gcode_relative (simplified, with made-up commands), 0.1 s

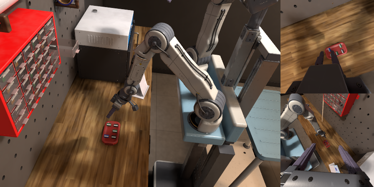R 508 -261 776, 42 54 -73, 79 -61 -1, 80. L 702 29 240, 41 -8 -91, -26 -96 -3, 24. Camera 581 851 1129, -2 -75 -66, -99 -6 10

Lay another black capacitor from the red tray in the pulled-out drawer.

T2 G91 G1 X-5.6 Y-1.6 Z-23.3 A0.6 B-0.8 C2.9 S23.5
